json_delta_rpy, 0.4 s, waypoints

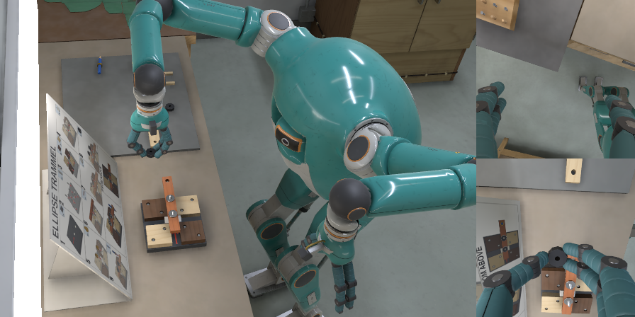R 501 -81 119, -1 -1 -100, -98 17 0, 17, tips 0 -17 145, 12 17 146, -12 16 146. L 353 463 238, 0 0 -100, 0 -100 0, 126, tips 0 75 145, 12 -74 147, -12 -74 147. Base. Camera 929 986 1339, -37 -57 -73, -89 46 9

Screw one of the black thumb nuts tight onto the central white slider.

{"right": {"position": {"x": 3.8, "y": 84.5, "z": 17.2}, "rotation": {"roll": 0.3, "pitch": -0.3, "yaw": 34.4}, "grip": 0.01, "thumb": {"thumb_x": 0.0, "thumb_y": 7.5, "thumb_z": -3.0}, "index": {"index_x": 0.0, "index_y": -5.5, "index_z": -2.0}, "middle": {"middle_x": 0.0, "middle_y": -6.0, "middle_z": -2.0}}, "left": {"position": {"x": -0.2, "y": 0.0, "z": 0.2}, "rotation": {"roll": -0.1, "pitch": -0.1, "yaw": 0.0}}, "base": {"forward": -0.1, "left": -0.1, "turn_left": 0.0}}
